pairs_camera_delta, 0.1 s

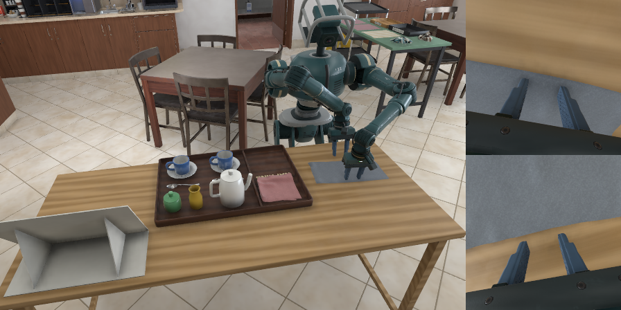R 502 -10 1464, 7 93 36, -100 8 -2, 43. L 515 91 1344, 3 75 66, -100 6 -3, 44. Base. Camera 863, -4 -83 -56

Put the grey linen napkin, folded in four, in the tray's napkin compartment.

R: position x=+0 y=+0 z=+0 | L: position x=+0 y=+3 z=+2
